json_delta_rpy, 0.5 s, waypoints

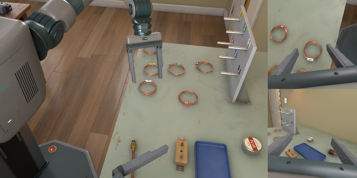R 643 -87 181, 59 80 -7, 80 -59 -6, 128. L 427 331 58, 25 -36 -90, -83 -56 0, 94. Camera 638 -363 685, -26 68 -69, 94 35 0

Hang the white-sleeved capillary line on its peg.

{"right": {"position": {"x": 0.0, "y": -0.1, "z": 0.0}, "rotation": {"roll": 0.1, "pitch": -0.1, "yaw": 0.0}}, "left": {"position": {"x": 4.9, "y": -4.2, "z": -32.8}, "rotation": {"roll": 0.4, "pitch": 0.2, "yaw": 3.8}}}
